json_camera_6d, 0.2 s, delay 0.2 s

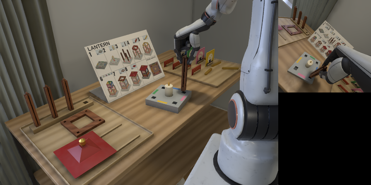R 212 -149 1020, 4 87 50, -84 -24 49, 4, tips 22 47 176, 24 82 178, 9 64 89, -14 61 79, -31 59 72. Base. Camera 585, -6 -87 -49
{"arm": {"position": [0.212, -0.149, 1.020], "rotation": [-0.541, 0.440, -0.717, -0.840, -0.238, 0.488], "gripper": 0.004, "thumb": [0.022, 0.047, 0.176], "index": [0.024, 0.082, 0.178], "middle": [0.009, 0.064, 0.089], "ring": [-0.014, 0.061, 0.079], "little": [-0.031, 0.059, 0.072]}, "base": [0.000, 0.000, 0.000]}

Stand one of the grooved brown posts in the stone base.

{"arm": {"position": [0.212, -0.146, 1.024], "rotation": [-0.553, 0.441, -0.707, -0.831, -0.233, 0.505], "gripper": 0.000, "thumb": [0.025, 0.071, 0.168], "index": [0.027, 0.060, 0.170], "middle": [0.009, 0.064, 0.089], "ring": [-0.014, 0.060, 0.079], "little": [-0.030, 0.059, 0.072]}, "base": [0.000, 0.000, 0.000]}
